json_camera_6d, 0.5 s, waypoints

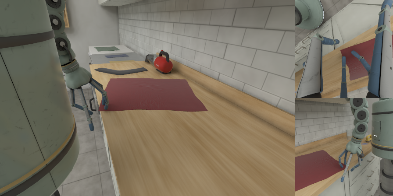R -212 45 660, 30 76 58, 84 -49 21, 56, tips 0 -34 191, 137 -44 167, 20 28 192, -20 27 191, -133 -43 171. Camera 1261, 3 -88 -47
{"arm": {"position": [-0.212, 0.045, 0.660], "rotation": [-0.447, -0.426, 0.787, 0.844, -0.492, 0.213], "gripper": 0.056, "thumb": [0.000, -0.034, 0.191], "index": [0.137, -0.044, 0.167], "middle": [0.020, 0.028, 0.192], "ring": [-0.020, 0.027, 0.191], "little": [-0.133, -0.043, 0.171]}}

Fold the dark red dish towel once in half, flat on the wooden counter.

{"arm": {"position": [-0.212, 0.049, 0.663], "rotation": [-0.447, -0.429, 0.785, 0.844, -0.491, 0.213], "gripper": 0.053, "thumb": [0.000, -0.032, 0.191], "index": [0.139, -0.046, 0.165], "middle": [0.018, 0.026, 0.191], "ring": [-0.018, 0.025, 0.191], "little": [-0.137, -0.045, 0.166]}}
